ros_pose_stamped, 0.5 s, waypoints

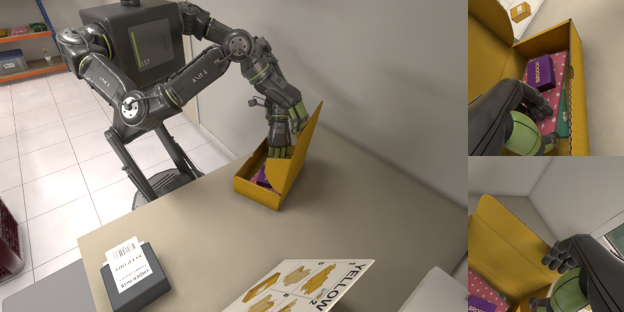R 643 -29 1089, 9 4 -100, 96 27 9, 50, tips 15 14 125, 21 79 125, 4 79 126, -12 80 121, -28 82 109. L 563 87 842, -4 -2 -100, -57 82 1, 25, tips 15 -27 124, 21 -66 125, 4 -67 125, -13 -68 122, -28 -70 109. Base. Camera 872 -531 1460, -46 58 -67, 79 62 0
right_pose: {position: {x: 0.6430, y: -0.0285, z: 1.0888}, orientation: {x: 0.602, y: 0.797, z: 0.041, w: 0.023}}
right_gripper: {position: 0.0504}
right_thumb: {thumb_x: 0.0152, thumb_y: 0.0139, thumb_z: 0.1248}
right_index: {index_x: 0.0209, index_y: 0.0794, index_z: 0.1254}
right_middle: {middle_x: 0.0042, middle_y: 0.0793, middle_z: 0.1257}
right_ring: {ring_x: -0.0125, ring_y: 0.0801, ring_z: 0.1213}
right_little: {little_x: -0.0275, little_y: 0.0820, little_z: 0.1094}
left_pose: {position: {x: 0.5630, y: 0.0869, z: 0.8423}, orientation: {x: 0.301, y: -0.953, z: 0.002, w: 0.023}}
left_gripper: {position: 0.0250}
left_thumb: {thumb_x: 0.0149, thumb_y: -0.0267, thumb_z: 0.1242}
left_index: {index_x: 0.0208, index_y: -0.0663, index_z: 0.1254}
left_middle: {middle_x: 0.0041, middle_y: -0.0671, middle_z: 0.1249}
left_ring: {ring_x: -0.0126, ring_y: -0.0676, ring_z: 0.1217}
left_little: {little_x: -0.0279, little_y: -0.0697, little_z: 0.1092}
base: {forward: 0.0000, left: 0.0000, turn_left: 0.000}

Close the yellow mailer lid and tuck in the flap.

right_pose: {position: {x: 0.7001, y: -0.0051, z: 1.1186}, orientation: {x: 0.602, y: 0.799, z: -0.004, w: 0.000}}
right_gripper: {position: 0.0510}
right_thumb: {thumb_x: 0.0153, thumb_y: 0.0140, thumb_z: 0.1248}
right_index: {index_x: 0.0209, index_y: 0.0796, index_z: 0.1254}
right_ring: {ring_x: -0.0124, ring_y: 0.0803, ring_z: 0.1213}
right_little: {little_x: -0.0276, little_y: 0.0823, little_z: 0.1091}
left_pose: {position: {x: 0.5588, y: 0.0918, z: 0.8280}, orientation: {x: 0.301, y: -0.953, z: -0.011, w: 0.034}}
left_gripper: {position: 0.0314}
left_thumb: {thumb_x: 0.0145, thumb_y: -0.0272, thumb_z: 0.1245}
left_index: {index_x: 0.0213, index_y: -0.0670, index_z: 0.1257}
left_middle: {middle_x: 0.0031, middle_y: -0.0785, middle_z: 0.1304}
left_little: {little_x: -0.0278, little_y: -0.0695, little_z: 0.1092}
base: {forward: 0.0000, left: -0.0001, turn_left: 0.000}
